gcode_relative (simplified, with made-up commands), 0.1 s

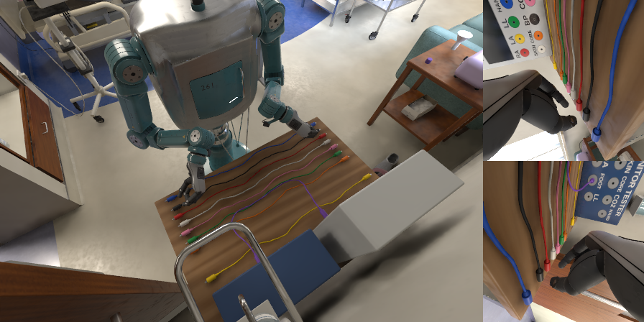R 372 -291 850, 1 -82 -57, 100 1 0, 11, tips 15 29 124, 16 65 125, 7 44 74. L 373 286 848, 1 82 -57, -100 1 -1, 10, tips 15 -29 124, 16 -65 125, 6 -43 74. Base. Camera 728 -239 1582, -45 24 -86, 51 86 -3

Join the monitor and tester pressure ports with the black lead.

T1 G91 G1 X-0.7 Y-4.3 Z-5.3 A0.0 B0.0 C-0.5 S10.9
T2 G91 G1 X-1.2 Y5.1 Z-5.1 A-0.2 B0.5 C0.5 S9.4
